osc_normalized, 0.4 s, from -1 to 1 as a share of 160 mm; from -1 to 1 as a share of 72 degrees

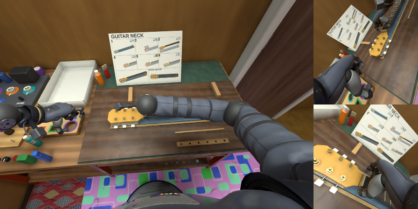R 496 -11 927, 0 1 -100, 100 -8 0, 36, tips 15 11 124, 15 82 126, 6 43 72, -10 40 62, -21 39 57. L 435 283 995, 0 0 -100, -77 64 0, 37, tips 15 -11 112, 15 -82 113, 7 -43 74, -10 -40 66, -22 -39 59. Base. Head -9 54. Camera 122 -11 1491, 58 -9 -81, -16 -99 0

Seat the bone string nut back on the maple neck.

[0.000, 0.001, 0.042, 0.000, 0.000, 0.000, 0.24, 0.000, 0.000, 0.000, 0.000, 0.000, 0.000, 0.000, 0.000, 0.000, 0.001, -0.002, 0.020, -0.002, 0.001, 0.011, 0.000, 0.000, 0.000, 0.000, 0.000, 0.000, 0.24, 0.000, 0.000, 0.000, 0.000, 0.000, 0.000, 0.000, 0.000, 0.000, 0.000, 0.000, 0.000, 0.000, 0.000, 0.000, 0.000, 0.000, 0.000, 0.000, 0.000]
